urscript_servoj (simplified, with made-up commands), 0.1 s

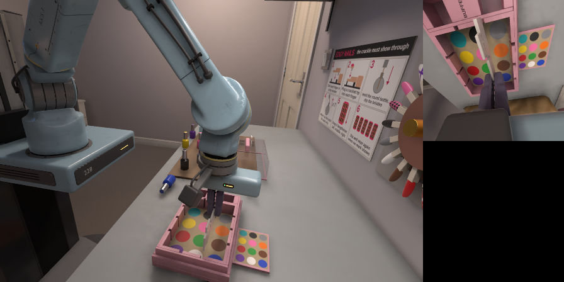R joints 31 46 18 99 -32 46 -100, 567 -173 79, -1 0 -100, 100 -6 -1, 2. Torso joints 495. Base. Camera 604 -494 342, -14 92 -36, 98 18 6
servoj([0.5377, 0.8043, 0.3107, 1.7197, -0.5670, 0.7945, -1.7539])
rq_move(247)
set_torso([0.495])
set_base([0.000, 0.000, 0.0000])

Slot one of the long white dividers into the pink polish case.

servoj([0.5273, 0.8040, 0.3001, 1.7212, -0.5693, 0.7896, -1.7376])
rq_move(255)
